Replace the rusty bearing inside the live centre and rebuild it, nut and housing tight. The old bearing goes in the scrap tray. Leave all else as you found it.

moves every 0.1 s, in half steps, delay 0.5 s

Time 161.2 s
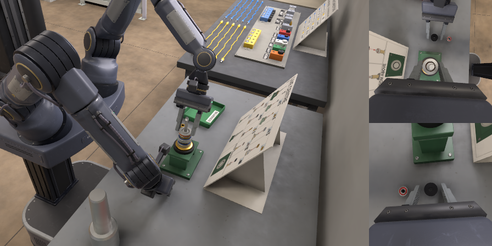C540 R497686394519587546592500462054e441571375 L513654424481587454407500538041e473555488

hold
hold
hold
hold
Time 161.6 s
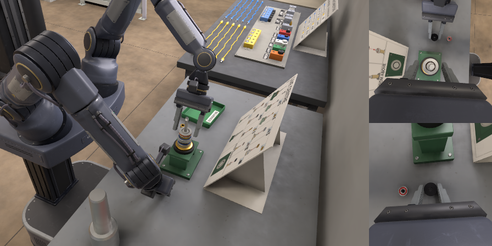C540 R497686394519586546592500462035e441571375 L513654424481587454407500538060e473556488

R498488499 L502494513
R498474501 L507490527
R499454504 L512490545
R501436504 L514492560500500500476
R504416509 L510500565
R505404518 L505512564
R511402526 L498524564
R515402529 L492534564
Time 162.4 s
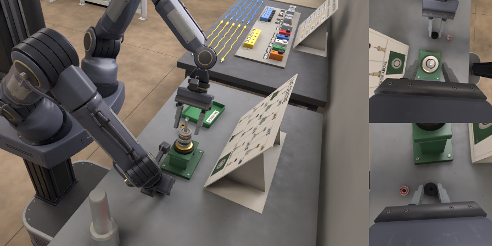C540 R497684394519586546592500462035e440569376 L514653426481587454407500538060e473555490

R515402534 L485548573
R515404535 L482560578
R515410534 L483564572
R514420531 L486560554
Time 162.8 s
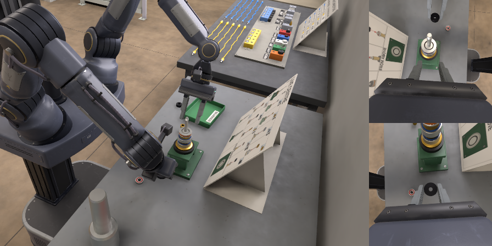C540 R497669395519587546592500462035e432560382 L516653438481587454407500538043e474553497

R515434534 L491548533
R519448541 L496534515500500500500
R524466553 L496518505
R528482560
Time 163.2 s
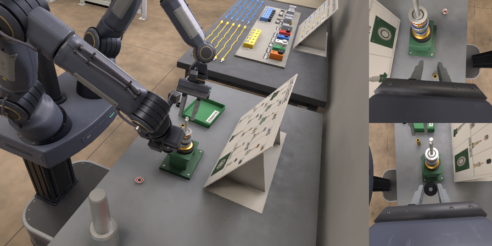C540 R501645403519587546592500462035e425553389 L514664455481587454407500538036e477554503

R530498563
R527510558
R519520541
R510526522
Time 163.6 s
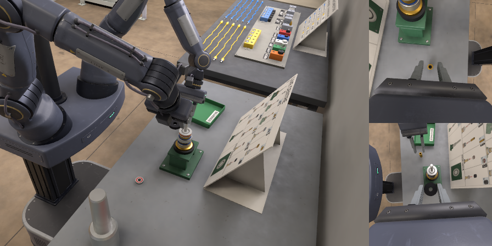C540 R505632409519587546592500462035e422550393 L513674463481587454407500538036e483558506

R502524509
R498518501
R498512499
R498510499
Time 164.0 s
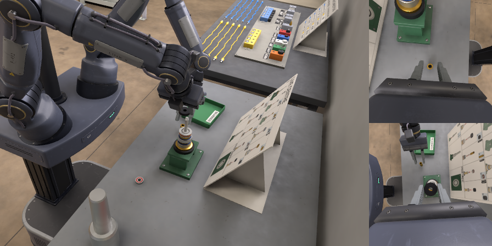C540 R512630423519587546593500462035e428551398 L513676463481587454407500538036e484559506

R498508499
R498506499
R498506501
R498506501
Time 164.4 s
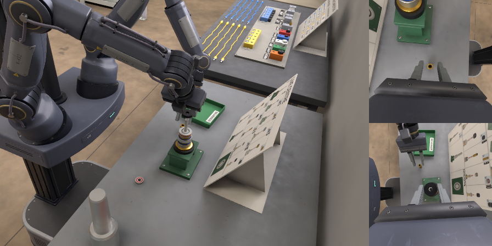C540 R514635426519587546592500462035e431552399 L513676463481587454407500538036e484559506

hold
hold
hold
R498504499 L498508499
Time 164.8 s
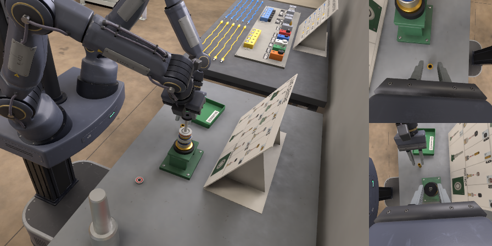C540 R514637426519587546592500462035e431553398 L513676463481587454407500538036e484559506

R498514499 L498518499
R498526499 L498534501
R498536499 L499544502
R498542499 L499538502
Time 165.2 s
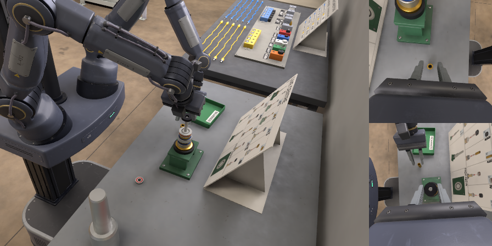C540 R514638426519587546592500462035e432553398 L513676463481587454407500538036e484559506

R498540501 L498524499
R498528501 L498510499
R498518499 L498502501
hold
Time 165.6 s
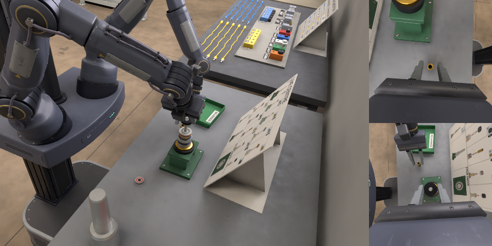C540 R514643426519587546592500462035e433554398 L512681463481587454407500538036e487561505

hold
R498500499500500500519 L498498499500500500464
hold
hold
